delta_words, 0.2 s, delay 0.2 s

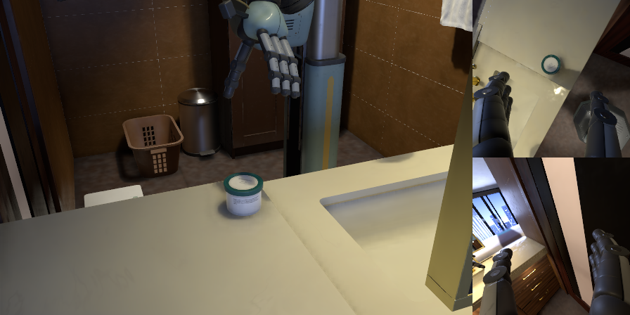R -398 125 1231, -33 7 -94, -91 24 34, 126, tips 0 -75 145, 23 74 147, 0 74 147, -23 74 147. L 26 263 776, -12 89 -44, -64 27 72, 126, tips 0 76 145, 23 -74 147, 0 -74 147, -23 -74 147. Camera 459, -1 46 89, 100 3 0

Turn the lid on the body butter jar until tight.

done
